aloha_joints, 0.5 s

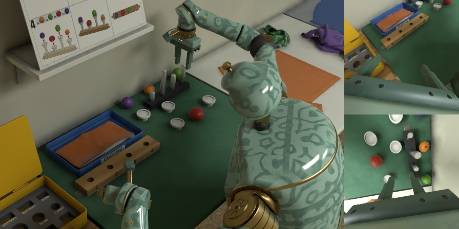R joints 139 84 -107 88 -136 134 -108, 451 -559 177, 0 1 -100, 89 -46 -1, 42. L joints 60 55 -38 136 99 -80 7, 469 121 135, 34 -65 -68, -94 -22 -26, 110. Torso joints 187. Base. Camera 172 1055 1172, 15 -78 -60, -97 -24 7
[1.046, 0.967, -0.670, 2.375, 1.726, -1.396, 0.119, 1.00, 2.418, 1.468, -1.872, 1.536, -2.379, 2.332, -1.888, 0.38, 0.187, 0.000, 0.000, 0.000]

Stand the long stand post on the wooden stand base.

[1.046, 0.966, -0.671, 2.375, 1.726, -1.397, 0.120, 1.00, 2.307, 1.409, -1.878, 1.202, -2.312, 2.160, -2.058, 0.38, 0.187, 0.000, 0.000, 0.000]
